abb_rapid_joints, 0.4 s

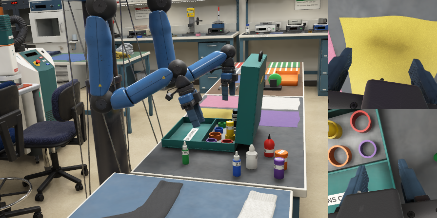R joints -30 -11 128 -8 -98 22, 385 -71 121, 34 4 -94, 11 -99 -1, 50. L joints 39 -2 117 0 -115 -39, 335 424 102, 0 0 -100, 0 -100 0, 94. Torso joints 742. Base. Camera 975 -1358 586, -48 83 -28, 87 48 -6
T_ROB_R: MoveAbsJ [-30.5,-11.3,127.6,-7.8,-97.8,21.7], vmax, fine, tool0;
T_ROB_R: g_MoveTo 50.4;
T_ROB_L: MoveAbsJ [39.3,-1.8,117.2,0.1,-115.2,-39.2], vmax, fine, tool0;
T_ROB_L: g_MoveTo 94.0;
Set_torso [742.1];
Set_base [0.0,0.0,0.0];

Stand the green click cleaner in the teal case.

T_ROB_R: MoveAbsJ [-12.1,-17.6,133.6,-3.1,-96.2,7.9], vmax, fine, tool0;
